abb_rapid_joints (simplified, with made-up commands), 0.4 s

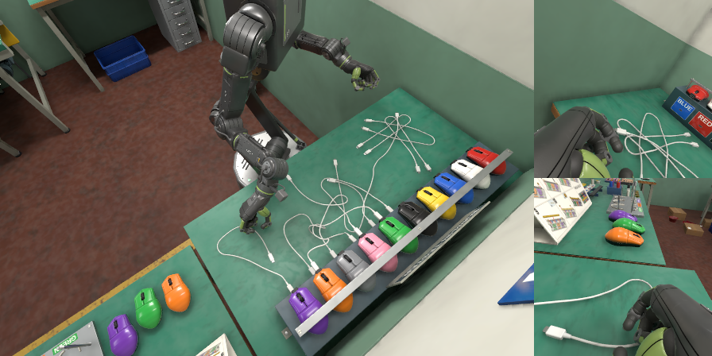R joints -15 14 37 112 -22 -91 109, 232 -600 27, 35 -35 -87, -71 -71 1, 10, tips 17 29 106, 18 65 108, 7 43 74, -10 41 66, -21 39 60. L joints -18 16 -24 128 -15 -40 95, 404 74 94, 50 -73 -47, -82 -57 1, 10, tips 17 -29 106, 17 -65 108, 6 -43 74, -10 -40 66, -21 -39 59. Torso joints 458. Base. Camera 405 -806 855, -24 42 -87, 91 41 -5
T_ROB_R: MoveAbsJ [-14.6,14.4,37.5,111.8,-22.4,-90.7,109.4], v10, fine, tool0;
T_ROB_R: g_MoveTo 10.0;
T_ROB_R: Set_thumb [17.2,29.0,106.4];
T_ROB_R: Set_index [17.5,64.7,107.7];
T_ROB_R: Set_middle [6.5,43.4,73.9];
T_ROB_R: Set_ring [-10.0,40.5,65.7];
T_ROB_R: Set_little [-21.1,39.4,59.6];
T_ROB_L: MoveAbsJ [-18.2,16.0,-24.0,128.3,-15.0,-40.0,94.8], v10, fine, tool0;
T_ROB_L: g_MoveTo 9.8;
T_ROB_L: Set_thumb [17.5,-29.4,106.4];
T_ROB_L: Set_index [17.4,-64.9,108.0];
T_ROB_L: Set_middle [6.3,-43.4,74.0];
T_ROB_L: Set_ring [-9.8,-40.2,66.2];
T_ROB_L: Set_little [-21.4,-39.1,59.4];
Set_torso [458.3];
Set_base [0.0,0.0,0.0];

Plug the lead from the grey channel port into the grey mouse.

T_ROB_R: MoveAbsJ [-14.5,14.4,37.2,112.0,-22.7,-91.0,109.4], v20, fine, tool0;
T_ROB_R: Set_thumb [17.3,28.6,106.7];
T_ROB_R: Set_index [17.1,64.8,107.9];
T_ROB_R: Set_middle [6.5,43.5,74.1];
T_ROB_R: Set_ring [-10.1,40.5,65.4];
T_ROB_R: Set_little [-20.8,39.5,59.6];
T_ROB_L: MoveAbsJ [-18.2,16.2,-23.8,128.2,-14.7,-39.9,94.9], v30, fine, tool0;
T_ROB_L: g_MoveTo 9.9;
T_ROB_L: Set_thumb [17.4,-28.6,106.5];
T_ROB_L: Set_index [17.5,-65.2,107.8];
T_ROB_L: Set_middle [6.3,-43.6,74.0];
T_ROB_L: Set_ring [-9.8,-40.2,65.9];
T_ROB_L: Set_little [-20.8,-39.3,58.8];
Set_base [-1.5,-1.6,0.1];
